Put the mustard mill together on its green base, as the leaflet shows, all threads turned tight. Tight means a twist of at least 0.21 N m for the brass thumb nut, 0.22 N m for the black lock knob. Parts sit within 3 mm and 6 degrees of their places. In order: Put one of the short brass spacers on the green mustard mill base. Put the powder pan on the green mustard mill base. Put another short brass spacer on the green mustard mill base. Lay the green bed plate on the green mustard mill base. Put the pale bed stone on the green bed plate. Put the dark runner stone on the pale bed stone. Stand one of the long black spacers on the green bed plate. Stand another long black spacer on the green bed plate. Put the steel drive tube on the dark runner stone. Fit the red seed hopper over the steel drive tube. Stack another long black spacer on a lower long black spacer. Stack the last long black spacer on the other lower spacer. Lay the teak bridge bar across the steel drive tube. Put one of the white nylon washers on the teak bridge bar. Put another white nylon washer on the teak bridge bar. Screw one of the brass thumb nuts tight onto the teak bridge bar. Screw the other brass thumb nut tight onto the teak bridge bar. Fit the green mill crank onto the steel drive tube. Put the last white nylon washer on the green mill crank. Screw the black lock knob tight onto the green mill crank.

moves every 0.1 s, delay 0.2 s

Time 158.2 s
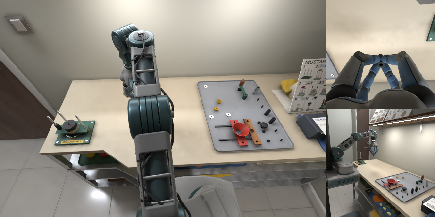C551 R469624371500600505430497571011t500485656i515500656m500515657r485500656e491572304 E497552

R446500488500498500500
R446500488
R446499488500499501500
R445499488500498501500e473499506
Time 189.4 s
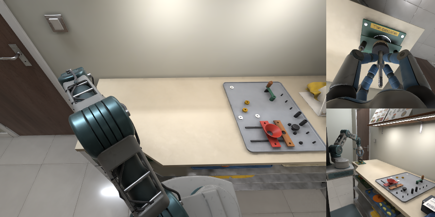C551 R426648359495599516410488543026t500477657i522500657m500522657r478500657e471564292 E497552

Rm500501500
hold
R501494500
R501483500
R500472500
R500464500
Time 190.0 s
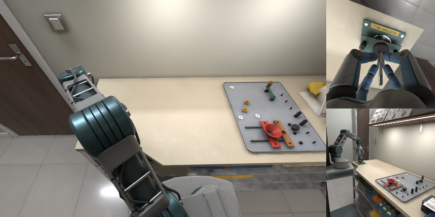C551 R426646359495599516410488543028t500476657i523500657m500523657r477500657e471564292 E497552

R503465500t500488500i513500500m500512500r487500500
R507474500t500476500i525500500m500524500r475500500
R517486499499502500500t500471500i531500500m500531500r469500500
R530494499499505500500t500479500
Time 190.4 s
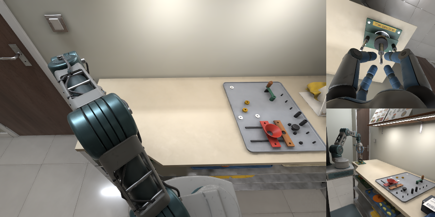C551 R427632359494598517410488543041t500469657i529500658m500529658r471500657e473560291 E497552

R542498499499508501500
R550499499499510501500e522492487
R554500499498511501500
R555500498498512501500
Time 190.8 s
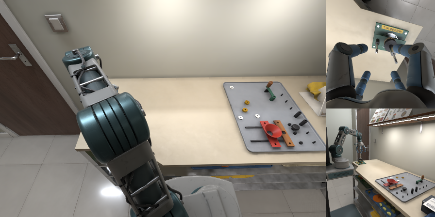C551 R441629359495599516415487551093t500444657i555500658m500556657r445500657e479556287 E497552

R556500499498513501500
R556500499498513501500
R555499498498513501500
R555500498497514501500
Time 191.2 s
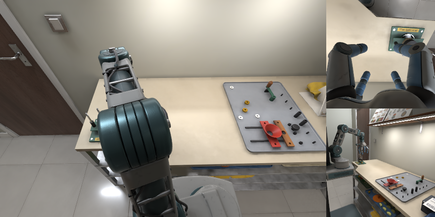C551 R465629358495599515426487565094t500444657i556500658m500556657r444500657e489552282 E497552

R555500499497514501500
R555500499498514501500
R555500499498515501500
R555501499498516501500
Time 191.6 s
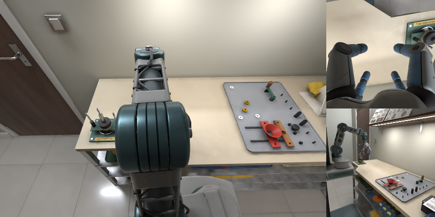C551 R489629357495599512441487580094t500444657i556500658m500556657r444500657e497549279 E497552

R555502499497516501500
R555503498497516500500e513504510
R555504499498515500500
R555504498498515500500
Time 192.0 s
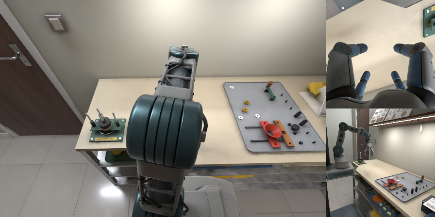C551 R513630357496599510462489592094t500444657i556500658m500556657r444500657e501548281 E497552

R555505500498516500500
R555506499498516501500
R555507498498516501500
R555508499498516500500
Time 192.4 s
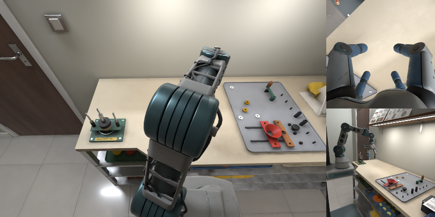C551 R536632356497600508484492598094t500444657i556500658m500556657r444500657e507549287 E497552

R554508499498516500500
R554508498499516500500
R554509499499516500500e528511520
R554511499499516499500e530513520
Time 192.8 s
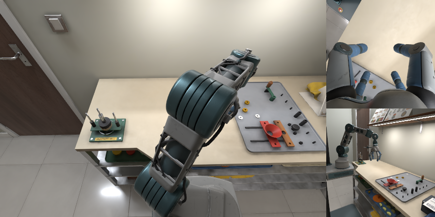C551 R560635356497600506508495600094t500444657i556500658m500556657r444500657e517552297 E497552

R554511499499515499500e531512521
R554511499499515499500e533514521
R554512499498514500500
R553511498499514500500
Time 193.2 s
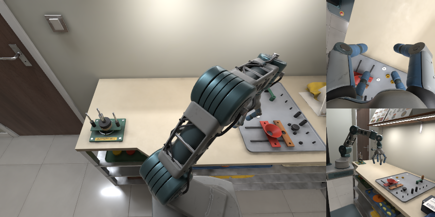C551 R584640355498600504531497595094t500444657i556500658m500556657r444500657e530556306 E497552

R553511499499514499500
R553511499499513499500
R554512499499513499500
R554512498499512499500
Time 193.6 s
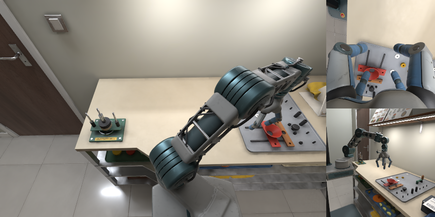C551 R607645355498600502550499587094t500444657i556500658m500556657r444500657e546563315 E497552

R552512498500511499500e540522512
R548514499500510499500e539523511
R538517499500508499500e531520508
R525520500500505499500
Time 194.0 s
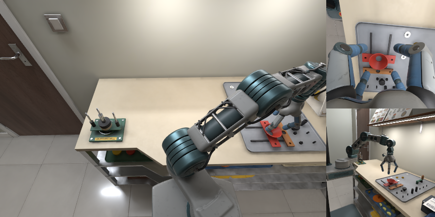C551 R630649354499600500564500576094t500444657i556500658m500556657r444500657e564571322 E497552

R512516500500503499500
R504508501
hold
hold
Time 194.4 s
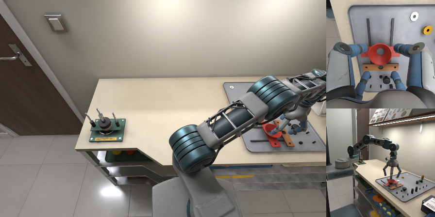C551 R639657354499600500570501572094t500444657i556500658m500556657r444500657e574579325 E497552

hold
R500511499
R500522499
R501529500
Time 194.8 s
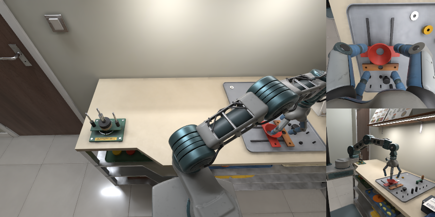C551 R639657354500600500570500572094t500444657i556500658m500556657r444500657e574579325 E497552

R501530500500499499500
R500526499
R500518499
R500509500
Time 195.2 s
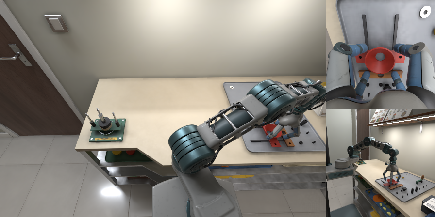C551 R639670354500600500569500572094t500444657i556500658m500556657r444500657e576583326 E497552

hold
hold
Rt500506500i494500500m500494500r506500500
Rt500512500i488500500m500488500r512500500
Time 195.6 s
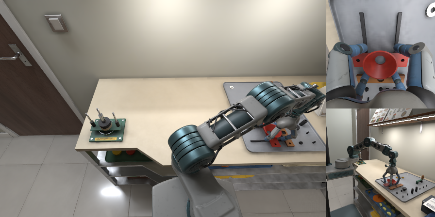C551 R639673353500600500569500572094t500444657i556500658m500556657r444500657e577585326 E497552

Rt500512500i488500500m500488500r512500500
Rt500512500i488500500m500488500r512500500
Rt500511500i488500500m500488500r512500500
Rt500502499i496500499m500496499r504500499
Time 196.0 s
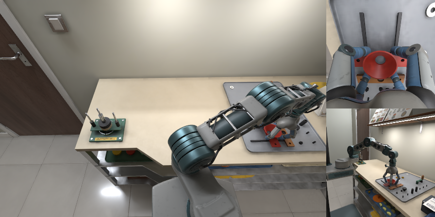C551 R639673353500600500569500572071t500455657i545500658m500546658r454500657e577585326 E497552

Rt500505499i492500498m500492498r508500498
Rt500507497i488500496m500488496r511500496
Rt500508498r511500497
hold
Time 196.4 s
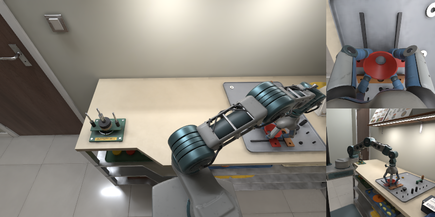C551 R639673353500600500569500572057t500462657i538500657m500538657r462500657e577585326 E497552

hold
R498490500
R492480500500499500500
R478478500500496500500e480486495
R465480501500494500500e469484492
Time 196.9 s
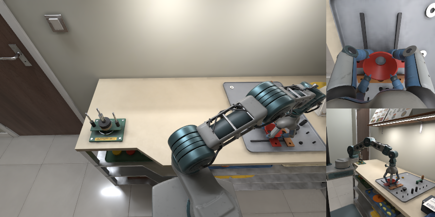C551 R639672353500600500569500572054t500464656i536500656m500537656r464500656e576584326 E497552

R454481502500492500500e462480490
R449482501500491500500e458477487
R447482501499490501500
R446482502499490501500
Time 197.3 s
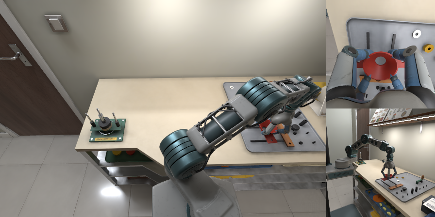C551 R626663354501600500563499578053t500464656i536500656m500536656r464500656e564577322 E497552

R446483502499489501500
R446482501500489501500
R446482501500488501500
R446482502499488500500
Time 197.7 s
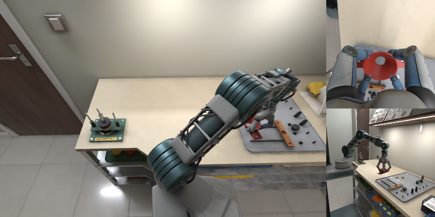C551 R602656354500600500550500587053t500464656i536500656m500536656r464500656e546567316 E497552

R446482503499488500500e465487481
R446482502499488501500
R446483501500487501500
R446484502500487501500
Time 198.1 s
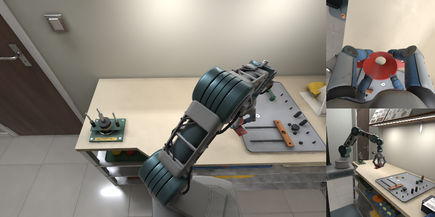C551 R579648355501600500534499594053t500464656i536500656m500536656r464500656e529559308 E497552

R446485502499487501500
R446485502499487500500
R446486502500487500500
R445486502500486501500
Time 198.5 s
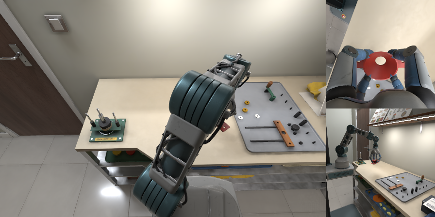C551 R556642356500600500515500599053t500464656i536500656m500536656r464500656e517554299 E497552

R445487502500486501500
R445488502500487501500e484500485
R445489501499487501500
R445489502500487500500
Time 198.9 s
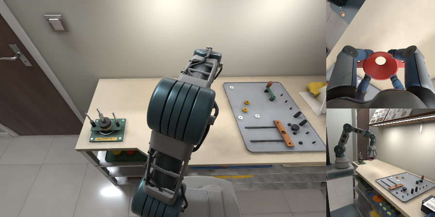C551 R532636356501600500495500600053t500464656i536500656m500536656r464500656e507551291 E497552

R445491503500487500500
R444491502500487501500
R445492502500487501500
R445493502500487501500
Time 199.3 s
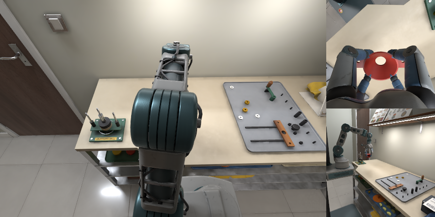C551 R508631357501600500476500597053t500464656i536500656m500536656r464500656e500550287 E497552

R444493502500487501500i491499498r508499498
R444493502500488501500i491499498r508499498
R445494502500488500500i491499498r508499498e482509507
R445494502500488500500i491499498r508499498
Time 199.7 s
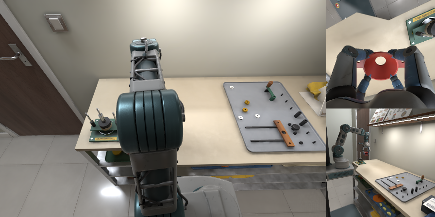C551 R483628358500600500457500590053t500464656i536500656m500536656r464500656e494551287 E497552

R444494501500489501500i491499497r508499498
R445494503500490501500i491499497r508499498
R445494503500490501500i491498497r508498498
R445494502501490501500i492498498r508498498
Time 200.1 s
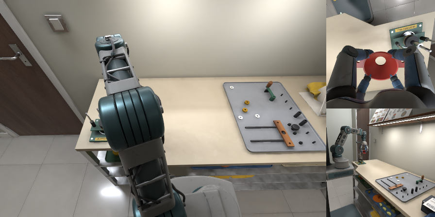C551 R459625358501600500442501582053t500464656i536500657m500536656r464500656e486555292 E497552

R449497502501491501500i492498498r508498498
R456501502500492501500i492498498r509498498
R469508502500495501500i491498498r508498498e484516511
R482513501500497501500i491498498r508498498e490512506
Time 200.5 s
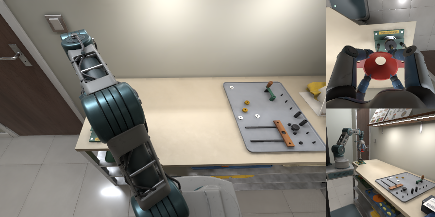C551 R436623359501600500431500573053t500464656i536500656m500536656r464500656e475560299 E497552

R493510500i491498498r508498498e497504503
Ri491498497r508498498
Ri491498497r508498498
Ri491498497r508498498
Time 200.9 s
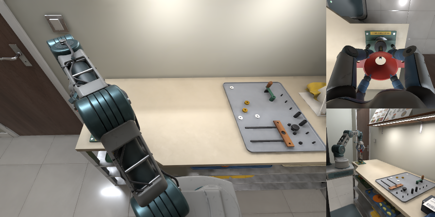C551 R426628359500600499427501568053t500464656i536500657m500536656r464500656e470565302 E497552

R500500500i491498498r509498498
R500506500i492498498r509498498
R500511500i492498498r509498498
R501513500i491498498r508498498
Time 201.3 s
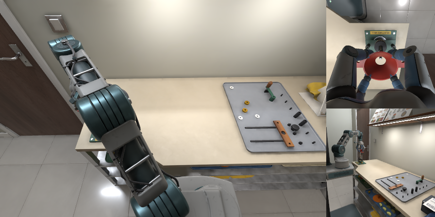C551 R426628359500600500427500569053t500464656i536500656m500536656r464500656e470565302 E497552

R501513500i491498498r508498498
R501514500i491498498r509498498
R500513500i491498497r509498498
R500510500i491498497r509498498
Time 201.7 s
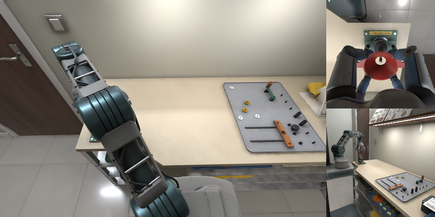C551 R426634359500600500427500569053t500464656i536500657m500536656r464500656e470566302 E497552

R500507500i491498497r509498497
R501506500i491498497r509498497
R500506500i492498498m500492498r509498497
Ri491498498r508498498
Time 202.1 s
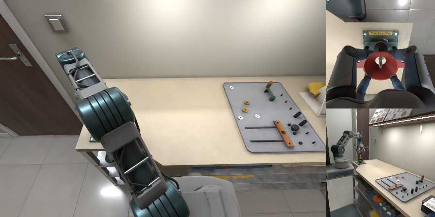C551 R426638359500600500427500569053t500464656i536500656m500536656r464500656e469567302 E497552

R500501500i491498498r508498498
Ri491498498r508498498
Ri491498497r509498497
R501501500i491498497r509498497
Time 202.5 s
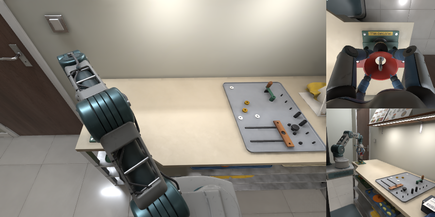C551 R426640359500600500427500569054t500464656i536500657m500537656r464500656e469567302 E497552

R501510500i491498497r509498497
R500521500i491498498r508498498
R500528500i491498498r508498498
R501533500
R501536501
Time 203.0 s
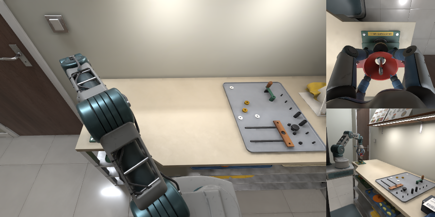C551 R426644359500600500427500569054t500464656i536500656m500537656r464500656e469568302 E497552

R501517500t500503499i493500498m500493498r506500498
R501505500t500501499i498500499m500498499r502500499
R501502500t500499500i501500500m500501500r499500500
Rt500497500i503500500m500503500r497500500
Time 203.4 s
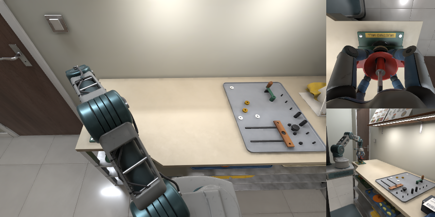C551 R426655359500600500427500569053t500465656i536500657m500537657r464500656e467571303 E497552

Rt500495500i505500500m500505500r495500500
Rt500481501i519500500m500518500r481500501
Rt500479501i521500500m500520500r478500501
Rt500487501i513500500m500512500r487500501
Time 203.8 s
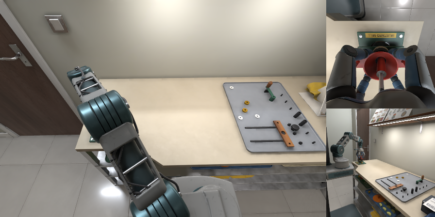C551 R426656359500600500427500569060t500461656i540500657m500540657r461500656e468571303 E497552

Rt500497500i503500500m500503500r496500500
Rt500502500r501500500
hold
R500500500
hold
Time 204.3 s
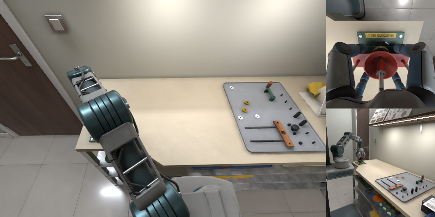C551 R426655359500600500427500569092t500444657i556500657m500556657r444500657e468571303 E497552

hold
R500488500
R500475500e503496496
R500462500
R500454500
R500455500
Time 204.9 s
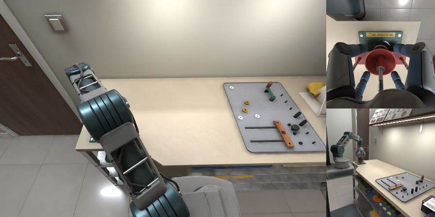C551 R426650359500600500427500569092t500445657i556500657m500556657r444500657e468569302 E497552

R503464500t500506500i494500500m500494500r506500500
R513480501t500512500i488500500m500488500r512500500
R526494501500501500500t500512500i488500500m500488500r512500500
R541502501500502500500t500512500i488500500m500489500r512500500
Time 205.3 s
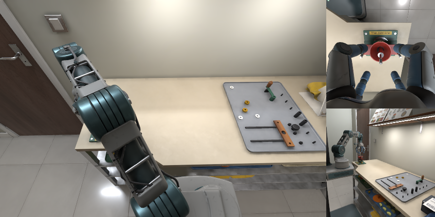C551 R426632359500600500427500569090t500446657i555500657m500555657r445500657e470565302 E497552

R552505501500503499500t500511500i488500500m500489500r512500500e522488486
R561507502500503499500t500511500i488500500m500489500r511500500e524490486
R565507502500504499500t500511500i488500500m500489500r511500500
R567507502501504499500t500511500i488500500m500489500r511500500
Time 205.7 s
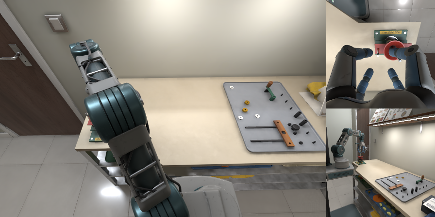C551 R443631360500600500429499571059t500462657i540500657m500540657r460500657e478559297 E497552

R567508502501504499500t500504500i495500500m500490500r510500500
R566508501500505499500t500504500i495500500m500496500r505500500
R566507502500505499500t500500501i499500500r501500500
R567507503500505498500t500504499i495500498m500497498r504500498
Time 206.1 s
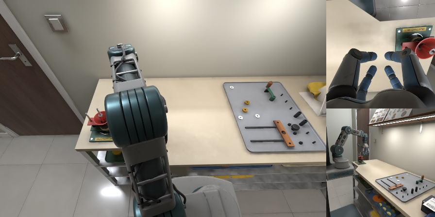C551 R471635361500600501433499574034t500475657i527500657m500527657r473500657e490555292 E497552

R567508502501505498500t500501500i498500500m500498500r502500500e518500501
R566508502501505499500t500503499i496500499m500496499r504500499e519503503
R566507501501505499500t500505498i493500497m500493497r507500497
R567508502500505499500t500499500i501500501m500500501r499500501
